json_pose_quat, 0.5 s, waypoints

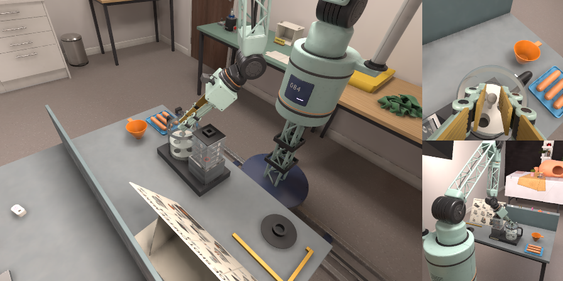R 685 -151 191, 46 -42 -79, -67 -74 0, 25. Camera 1118 428 767, -53 -52 -68, -75 66 7
{"arm": {"position": [0.685, -0.151, 0.191], "rotation": [0.119, 0.883, -0.337, 0.305], "gripper": 0.025}}

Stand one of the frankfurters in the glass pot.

{"arm": {"position": [0.667, -0.201, 0.236], "rotation": [0.129, 0.871, -0.366, 0.301]}}
